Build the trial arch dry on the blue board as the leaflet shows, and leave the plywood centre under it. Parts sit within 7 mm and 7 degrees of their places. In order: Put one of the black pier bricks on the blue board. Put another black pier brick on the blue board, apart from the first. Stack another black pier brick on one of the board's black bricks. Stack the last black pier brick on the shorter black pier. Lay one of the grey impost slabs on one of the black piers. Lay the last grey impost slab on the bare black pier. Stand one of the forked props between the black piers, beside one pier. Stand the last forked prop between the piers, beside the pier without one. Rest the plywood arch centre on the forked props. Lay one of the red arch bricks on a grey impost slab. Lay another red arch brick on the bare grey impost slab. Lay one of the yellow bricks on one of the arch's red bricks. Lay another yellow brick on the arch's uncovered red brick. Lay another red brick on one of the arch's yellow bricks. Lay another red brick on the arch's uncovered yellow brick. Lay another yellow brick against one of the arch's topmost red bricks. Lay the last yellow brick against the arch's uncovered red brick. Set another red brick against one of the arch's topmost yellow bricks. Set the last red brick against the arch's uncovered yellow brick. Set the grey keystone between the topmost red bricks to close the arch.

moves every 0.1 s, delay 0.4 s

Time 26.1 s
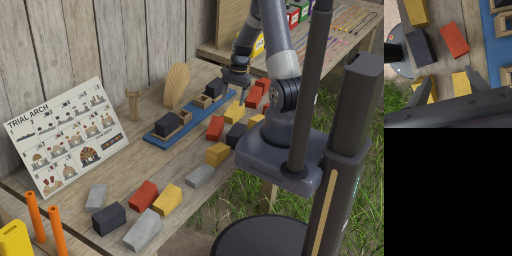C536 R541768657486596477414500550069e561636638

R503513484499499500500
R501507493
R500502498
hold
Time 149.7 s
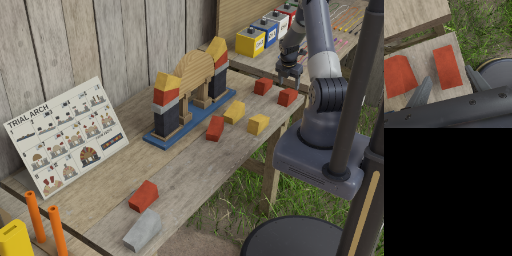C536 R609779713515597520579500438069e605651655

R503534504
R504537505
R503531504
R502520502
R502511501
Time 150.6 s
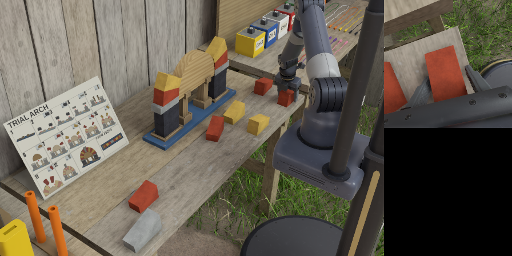C536 R611797715515597520579500438069e605665665

hold
hold
hold
hold
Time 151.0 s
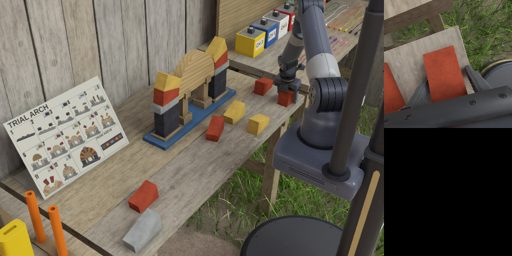C536 R611798716515597520579501438069e606667665

hold
hold
hold
R500495499
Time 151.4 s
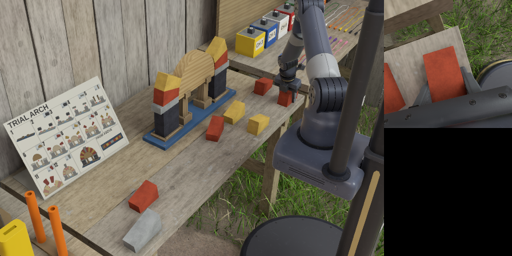C536 R611798716515597520579501438050e606667665

R500489499
R496479498
R491470495
R483461491499500501500
R477456489498500502500
R473454487497500502500
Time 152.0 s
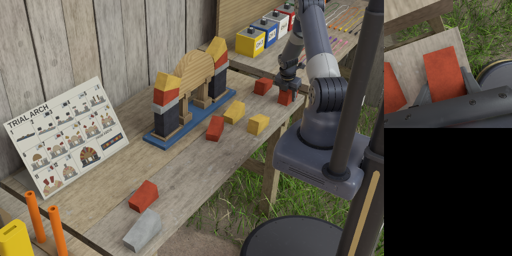C536 R611796716515597520579500438050e606665665

R472456486496500503500
R470456485495499503500
R468457485495500503500
R466457484495500504500
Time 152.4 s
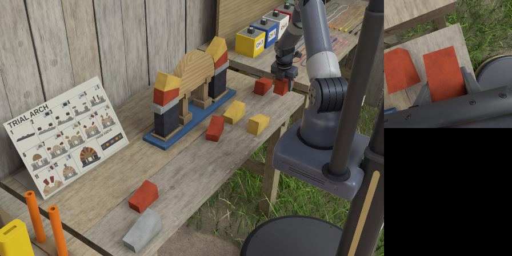C536 R603779712514597519579501438050e602653656

R466457484496500504500
R466460484496500504500
R464460483495500504500
R464463482495500503500
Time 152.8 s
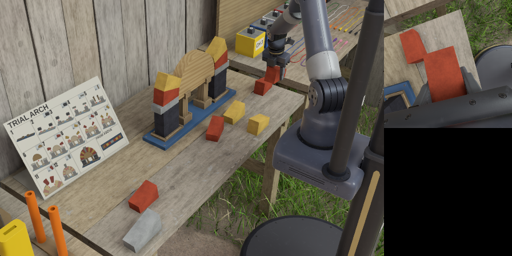C536 R591764707510599513579500439050e598642645

R462463482495500503500
R461465482496499504500
R460465482496499504500
R459467480495500504500
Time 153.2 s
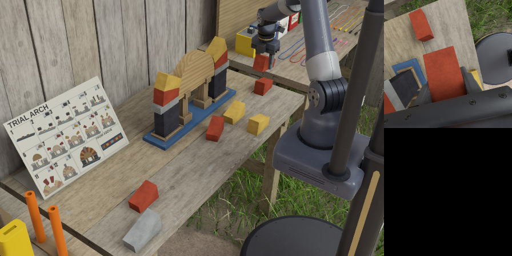C536 R574744699504600505579500439050e595634635

R459469480495500504500
R457471480495500503500
R456473480495500503500
R456476480496500504500
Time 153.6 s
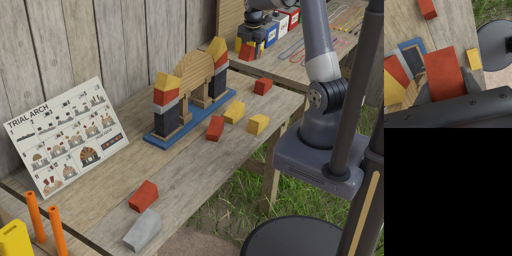C536 R557730691499600499580500440050e592630627

R454477478496500504500
R453481477495500504500
R453484478495500504500
R452488478496500504500
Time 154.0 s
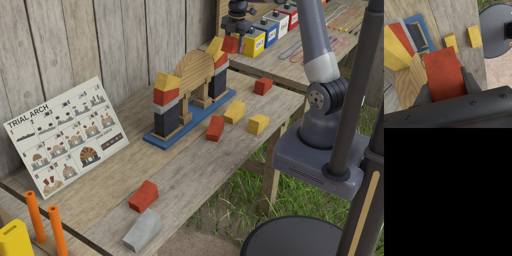C536 R538718682494599492580500440050e587630623

R451492477496500504500
R453497477495500503500
R452501477495499503500
R453508478496499504500
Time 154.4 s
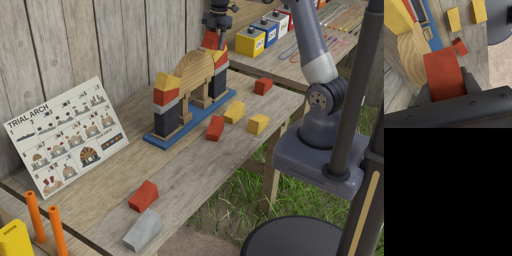C536 R517711673489598485580500440050e580632621

R456514479497500504500
R464519482497500503500
R473522486
R485520492
